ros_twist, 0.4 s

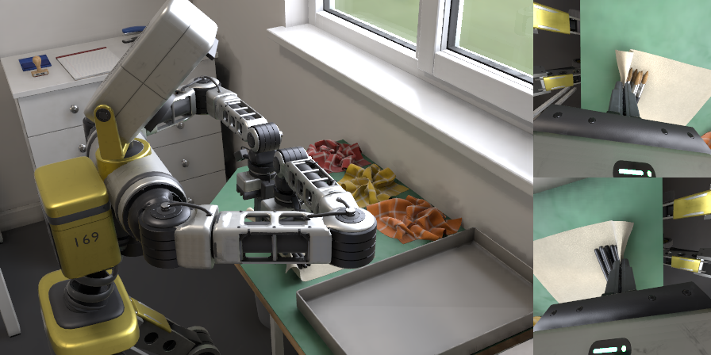R 335 -82 49, -9 0 -100, -100 1 9, 2. L 337 49 49, -9 0 -100, 100 -1 -9, 2. Base. Camera -151 -1078 875, 35 79 -50, 90 -44 -5

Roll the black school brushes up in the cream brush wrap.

right_twist: {linear: {x: 0.053, y: 0.000, z: -0.007}, angular: {x: -0.02, y: 0.18, z: 0.00}}
right_gripper: {position: 0.005}
left_twist: {linear: {x: 0.050, y: 0.001, z: -0.007}, angular: {x: 0.00, y: 0.17, z: 0.00}}
left_gripper: {position: 0.005}
cmd_vel: {linear: {x: 0.000, y: 0.000}, angular: {z: 0.000}}
